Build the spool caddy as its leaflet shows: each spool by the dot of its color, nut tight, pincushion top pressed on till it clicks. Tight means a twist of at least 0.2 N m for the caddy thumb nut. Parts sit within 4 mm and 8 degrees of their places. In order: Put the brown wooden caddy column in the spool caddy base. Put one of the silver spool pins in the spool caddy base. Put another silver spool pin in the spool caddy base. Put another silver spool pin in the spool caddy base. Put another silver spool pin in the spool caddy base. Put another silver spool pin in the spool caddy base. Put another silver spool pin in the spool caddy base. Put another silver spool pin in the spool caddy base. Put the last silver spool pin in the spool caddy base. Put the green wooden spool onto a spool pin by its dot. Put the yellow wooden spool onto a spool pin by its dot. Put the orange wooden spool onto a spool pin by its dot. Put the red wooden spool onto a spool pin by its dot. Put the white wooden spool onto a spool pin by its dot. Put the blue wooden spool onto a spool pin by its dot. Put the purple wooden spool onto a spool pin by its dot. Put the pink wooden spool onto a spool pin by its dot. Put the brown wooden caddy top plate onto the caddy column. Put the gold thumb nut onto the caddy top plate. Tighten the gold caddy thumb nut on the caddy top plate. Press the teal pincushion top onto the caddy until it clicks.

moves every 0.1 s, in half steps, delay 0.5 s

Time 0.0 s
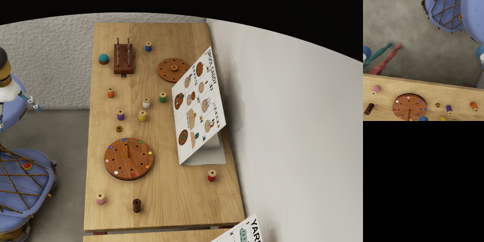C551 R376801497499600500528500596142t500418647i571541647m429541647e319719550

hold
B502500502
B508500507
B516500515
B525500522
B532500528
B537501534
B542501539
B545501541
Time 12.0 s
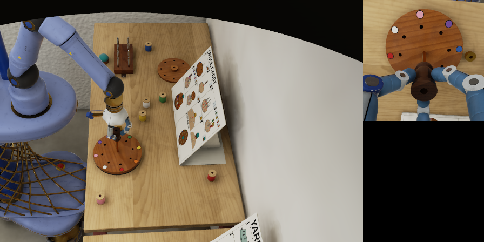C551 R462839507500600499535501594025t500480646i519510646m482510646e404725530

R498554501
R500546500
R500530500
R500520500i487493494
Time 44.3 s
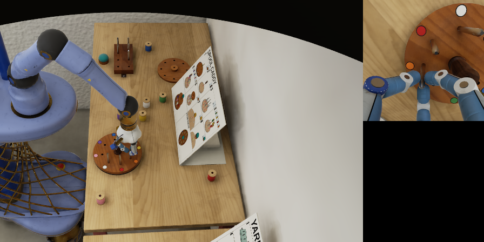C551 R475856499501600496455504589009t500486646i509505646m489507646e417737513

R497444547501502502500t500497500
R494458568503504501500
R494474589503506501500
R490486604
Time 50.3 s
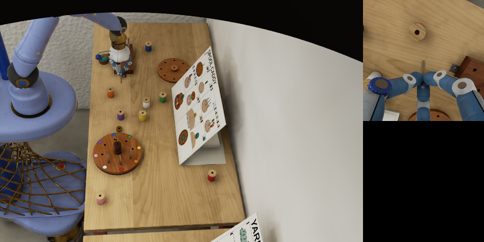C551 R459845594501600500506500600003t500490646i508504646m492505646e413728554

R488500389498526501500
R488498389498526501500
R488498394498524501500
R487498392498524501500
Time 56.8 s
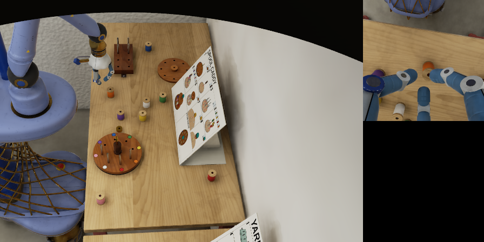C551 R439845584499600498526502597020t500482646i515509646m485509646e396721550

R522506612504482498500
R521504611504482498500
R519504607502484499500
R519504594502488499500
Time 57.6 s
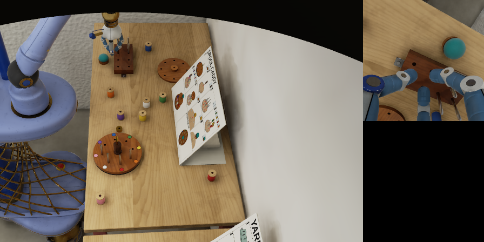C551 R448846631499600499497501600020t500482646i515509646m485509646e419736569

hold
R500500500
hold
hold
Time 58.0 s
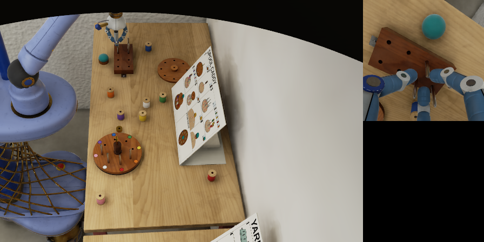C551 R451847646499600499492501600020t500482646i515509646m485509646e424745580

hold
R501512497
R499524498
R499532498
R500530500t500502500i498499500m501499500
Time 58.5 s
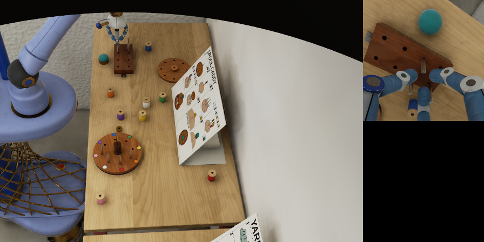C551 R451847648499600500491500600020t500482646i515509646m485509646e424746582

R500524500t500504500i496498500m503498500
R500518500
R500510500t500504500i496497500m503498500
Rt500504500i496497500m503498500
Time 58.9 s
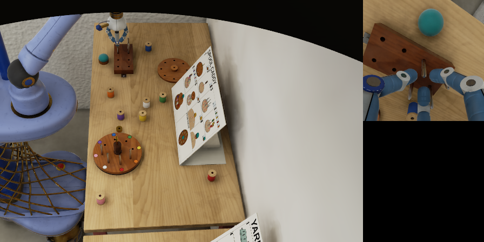C551 R451849648499600500491500600020t500482646i515509646m485509646e425747582

Rt500504500i496497500m503498500
Rt500504500i496498500m504498500
Rt500504500i496498500m504498500
R500496500t500501499i497498498m502499498
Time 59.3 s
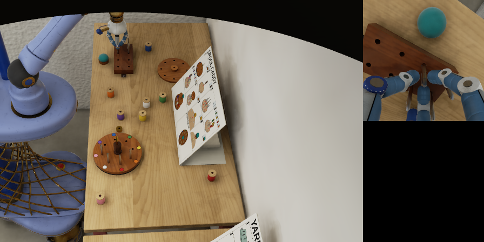C551 R451855648499600500491500600013t500485646i512508646m487508646e426749584

R500480500t500505497i492495495m507496495
R501464497t500509494i487493491m512493492
R503460489t500508496i489494493m511494494
R509466478t500506497i492496495m508495496
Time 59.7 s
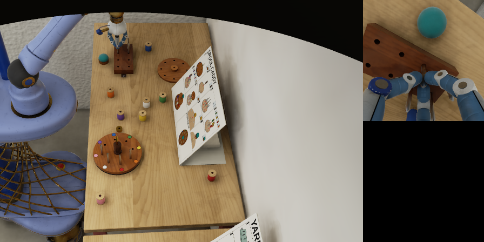C551 R451855648499600500491500600006t500490647i509505647m490506647e426749584

R520474452500504500500
R528484427500508500500
R537490409500514500500
R539494401500516500500i491495495m509494495
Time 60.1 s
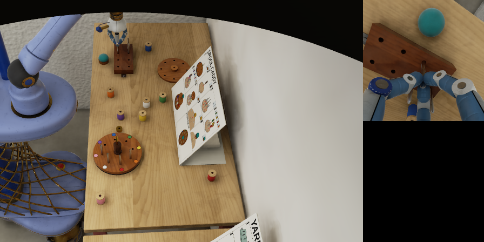C551 R451850648500600500491500600003t500491646i507504646m491506646e425748583

R541496396498518501500
R542498393498518501500t500507496m509494494
R541498396498520501500i490494494m510494494
R540498394500520500500t500508495i489494493m511493493
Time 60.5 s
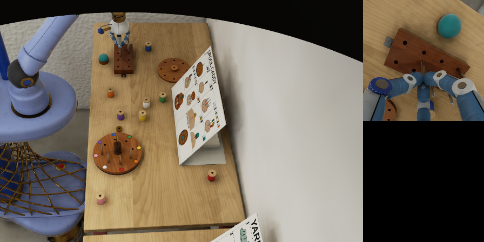C551 R455846638500600500494500600003t500490646i508504646m491506646e424742575

R537500393497520499500
R535500392497522499500t500509496i488494493
R531498394498522501500t500509496m511493493
R528498392500524500500
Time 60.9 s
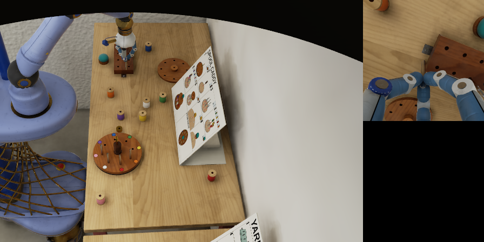C551 R464845614500600500509500600003t500490646i508504646m491505646e423736563

R522500390500524500500
R518498390498522501500
R514498387498522501500
R510498387499522498500
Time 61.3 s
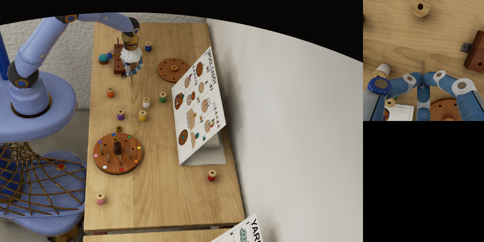C551 R471845591500600500524500597003t500490646i507504646m491505646e421733553

R505500387499522498500
R503500388498520501500
R503498388498520501500
R503498388498518501500
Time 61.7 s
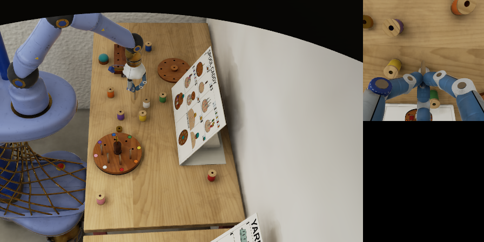C551 R475845568500600500540500592003t500490646i507504646m491505646e418731544

R502500389498516501500
R502504394500516500500
R501506405500512500500
R501508423497508499500
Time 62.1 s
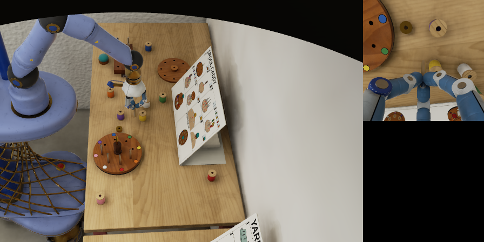C551 R476845544500600500554500584003t500490646i507504646m491505646e415729536

R502514447497506499500
R500518469
R500512487
hold
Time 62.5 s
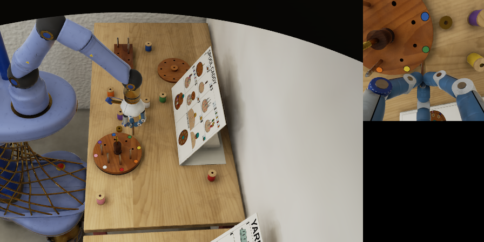C551 R476845521500600501564499577003t500490646i507504646m491505646e414730528

hold
R501508502498500501500
R501516502496500502500
R503518501
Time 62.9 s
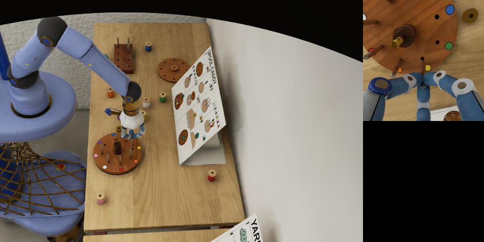C551 R477848511500600500566500575003t500490646i507504646m491505646e416732523

R501516502
R500514500
R500514500e506508490
R500514500
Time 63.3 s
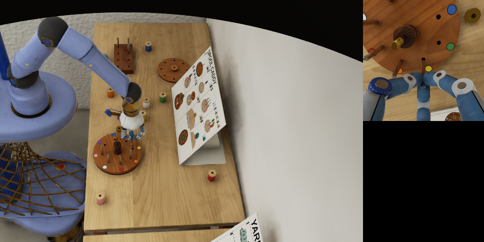C551 R477850511500600499566501575003t500490646i507504646m491505646e417733523

R500514500
hold
Rm511492493
hold
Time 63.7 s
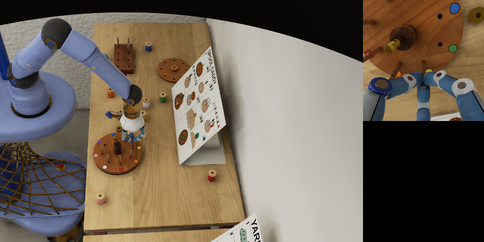C551 R477853511499600498566502575003t500490646i507504646m491505646e419734523

hold
R500502500t500505498i494497497m506496497
R499506498t500501500i500500501m501500500
Rt500499500i501500500m499501500
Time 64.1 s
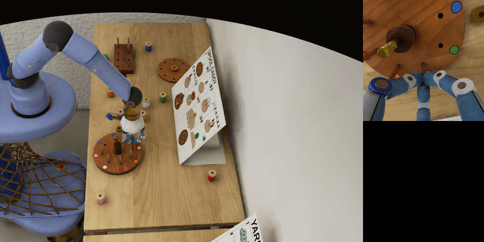C551 R477855511499600498566502575003t500490646i507504646m491505646e420736521

Rt500498500i501501500m499501500
Rt500498499i502501499m498501499
Rt500497499i502501499m498501499
Ri502501500m498501500
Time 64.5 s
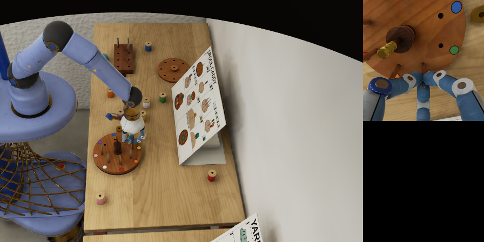C551 R477856511499600498566502575003t500490646i508504646m491505646e420736521

R500496500t500498501i503502501
R500482500t500498501i503502501
R499466503m499500501
R496464513
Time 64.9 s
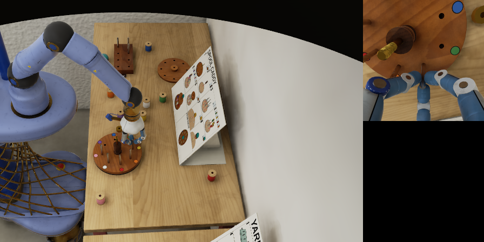C551 R477856511499600498566502575007t500488646i509505646m489506646e421736521

R492470529i501501500
R485478555500496500500m499500500
R477486577501494502500t500498500i502502500m498501500
R472490595501492502500
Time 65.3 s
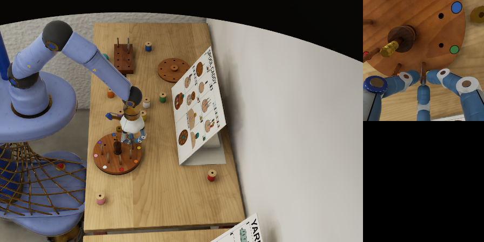C551 R477854511499600498566502575013t500485646i512507647m488507646e420735521

R471494600501492502500i502501500
R470498603500490500500m499501500
R468500604502490499500
R469498606503490501500
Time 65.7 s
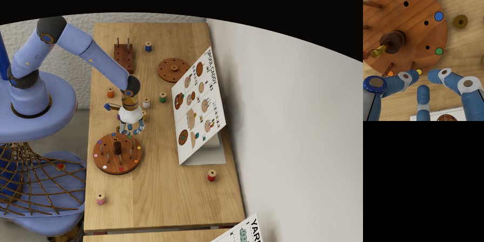C551 R474848519500600498565502576015t500484646i514508647m487507646e415731526

R471498605503490501500
R474500608503488501500
R474500608503488501500
R479500608501488502500
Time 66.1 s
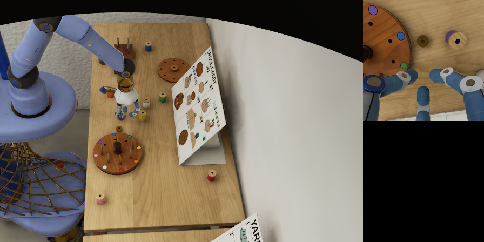C551 R468847541500600498560502580019t500483646i515509647m485509647e412728534

R483500607501488502500
R488500607503488501500
R492498607502488499500
R497498609502488499500
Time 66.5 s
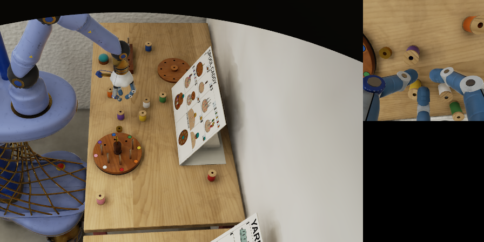C551 R463847561500600499554501584019t500483646i516509647m485509647e410726542

R500500610503488501500
R502500609503488501500
R505500607502488499500
R508500608502488499500
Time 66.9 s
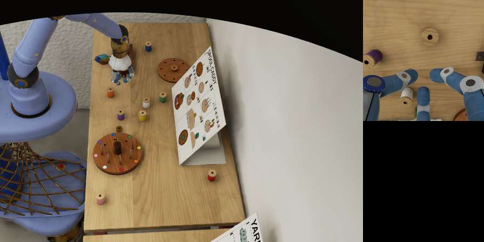C551 R460847586499600499546501589020t500483646i516509647m485509647e413728550

R508500608502490499500
R507500606502492499500
R506500605502492499500
R506500591502492499500
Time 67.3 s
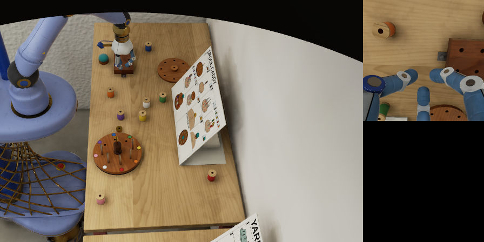C551 R460847609499600499538501593020t500483646i516509647m485509647e419733560

R505500576
R503498555504498498500
R503500537
R502500517
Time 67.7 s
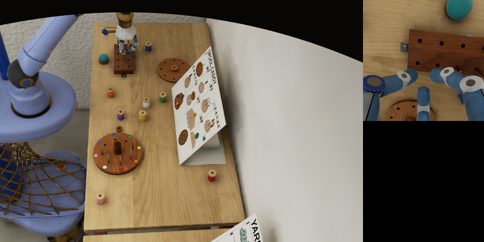C551 R462847633499600499531501595020t500483646i516509647m485509647e425741572

hold
hold
hold
hold
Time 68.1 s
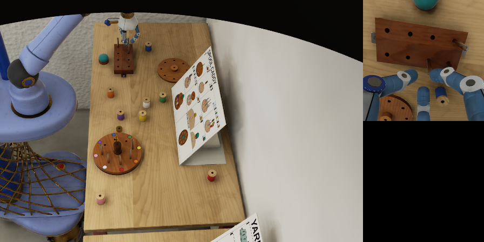C551 R463847646499600499528501596020t500483646i516509647m485509647e427750583

R498512501
R499524503
R499532503
R500530500t500502500i498499500m502499500
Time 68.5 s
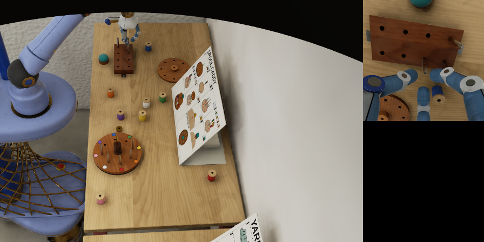C551 R463847649500600500528500596020t500483646i516509647m485509647e427751584

R499526498t500504500i496497500m504498500
R500518500t500504500i496497500
R500508500t500504500i495497500m504497500
Rt500504500i495498500m504497500
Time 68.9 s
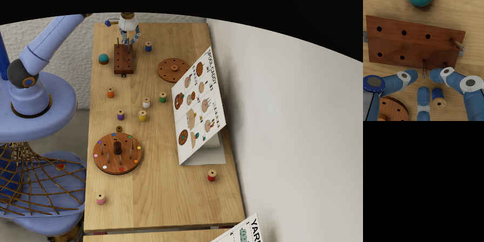C551 R463850649500600500528500596020t500483646i516509647m485509647e428752585

Rt500504500i495498500m504497500
Rt500504500i495497500m505498500
R500500500t500501499i497498498m503499498
R500498500t500505497i492495495m508496495
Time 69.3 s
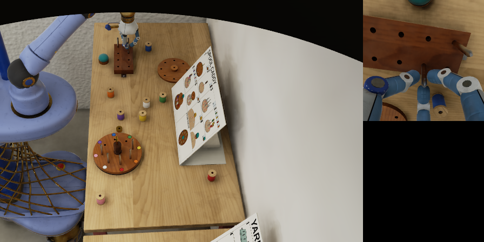C551 R463855649500600500528500596012t500486646i512507647m488507647e429754586

R500482500t500509494i487493491m512493491
R499464498t500510494i486493491m514492491
R500450491t500510495m513493492
R499450480i487493492
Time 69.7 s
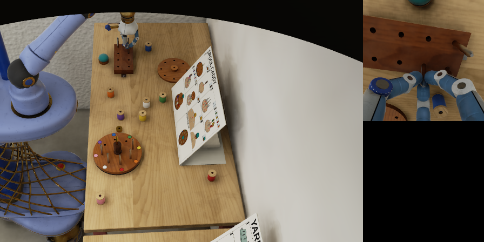C551 R463855649500600500528500596005t500490647i509505648m490505648e429754586

R494454454500502500500e490460458
R491466426500504500500m512492492
R492478405498506501500
R492488396498508501500
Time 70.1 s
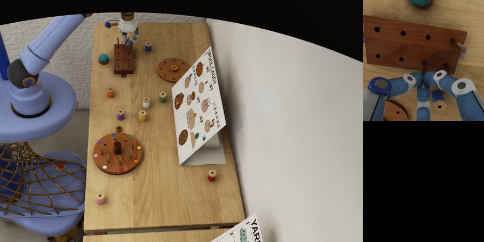C551 R463850649500600500528500596003t500490645i508504646m492505646e428752585

R490496393498508501500
R488500389498508501500
R488502389498508501500
R489504391498510501500
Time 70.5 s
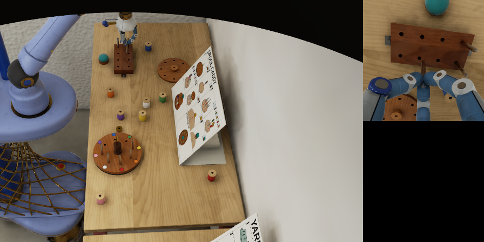C551 R462842640500600501529499596003t500490646i508504646m492505646e425744576

R491504390498510501500
R490502393498510501500
R490502393498510501500
R489502391498510501500
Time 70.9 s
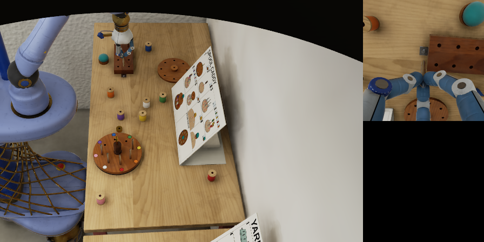C551 R459841615501600501535499594003t500490646i508504646m491504646e419734563

R490502393498510501500
R490504393498510501500
R490504393498510501500
R490502393498510501500
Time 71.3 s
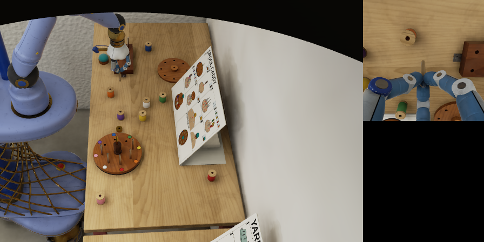C551 R457842591501600500542499591003t500490646i508504646m491504646e410727553

R489502391498510501500
R489504391498508501500
R490504393498508501500
R489502391498508501500
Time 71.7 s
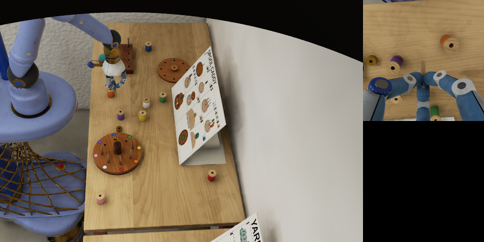C551 R454843569500600501549499587003t500490646i508504646m491504646e402723546

R489504391498508501500
R489506395497508499500
R492510410
R493512425498504501500
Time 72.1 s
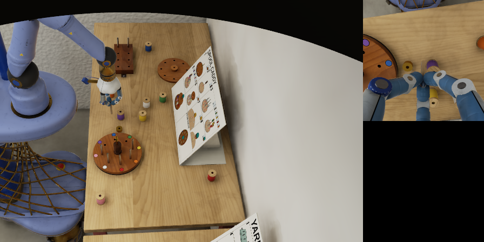C551 R452844549500600501554499584003t500490646i508504646m491504646e397722541

R497516450
R500516473
R499510489
hold
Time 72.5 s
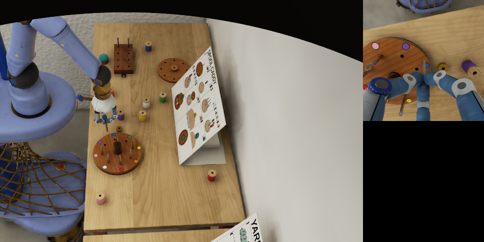C551 R449845524500600501559499581003t500490646i508504646m491504646e396722536

R500500500
R500500500
R500502500
R501508502498500501500
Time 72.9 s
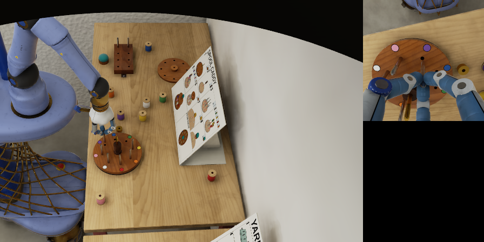C551 R448848514500600501560499580003t500490646i508504646m491504646e399723531

R503516501497500504500
R503518501
R501516502501500502500
R498514501
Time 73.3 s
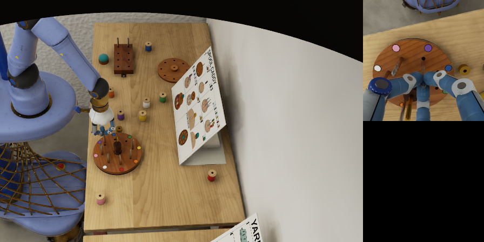C551 R448848514500600500560500580003t500490646i508504646m491504646e399723531

R500514500
R500514500
R500514500
Ri488492492m511492493
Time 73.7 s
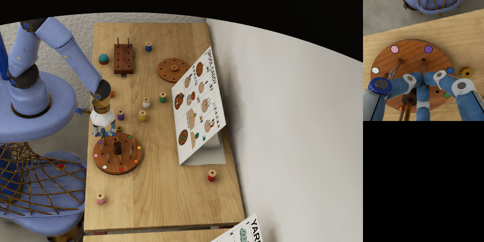C551 R449852515498600499560502580003t500490646i508504646m491504646e402724530

hold
hold
R500502500t500508496i490494494m509494495
R500506500t500503499i497498499m503498499
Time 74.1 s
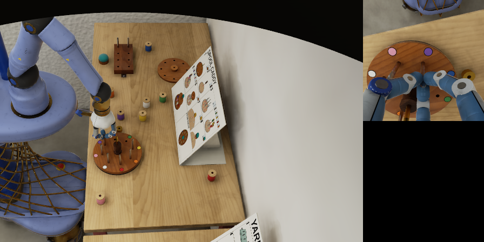C551 R448855515498600500560501580003t500490646i508504646m491504646e404726528

Rt500499500i501500500m499500500
Rt500499500i501501500m499501500
Rt500498500i502501500m498501500
Rt500498500
Rt500496500i503502500m497502500
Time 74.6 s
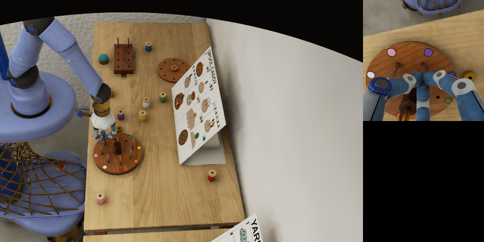C551 R448856515498600500560501580003t500490646i508504646m491504646e405726528

R500496500t500498500i504502500
R500482500t500498500i503502500
R499466503m499501500
R496462513i501501500
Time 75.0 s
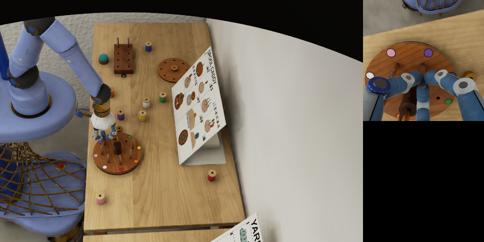C551 R449856515498600500560501580007t500488646i510505647m489506647e406726528

R494470532500498500500
R491480561500494500500
R486486586500490500500t500497500i502501500m498502500
R482492601503488501500
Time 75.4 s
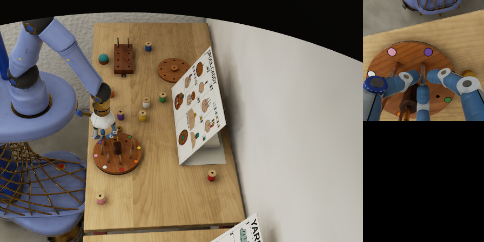C551 R448855515498600500560501580013t500485646i513507647m487507647e405726528

R482496610503486501500m498501500
R480498611503484501500
R480500614502484499500
R481500613502482499500
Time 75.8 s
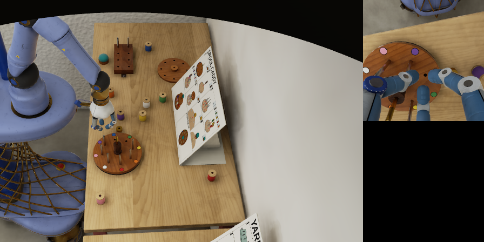C551 R447848524498600499558502582015t500484646i514508647m486508647e398723534

R482500615503480501500
R484500614503480501500
R488500616503480501500
R490500617503480501500
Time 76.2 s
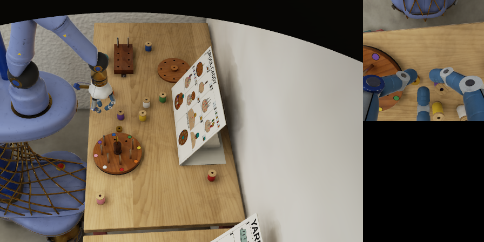C551 R443847547498600499549501587020t500482646i515509647m484509647e394721541

R494500615503480501500
R500500614504480500500
R503500615504480500500e553522533
R509500614502480499500
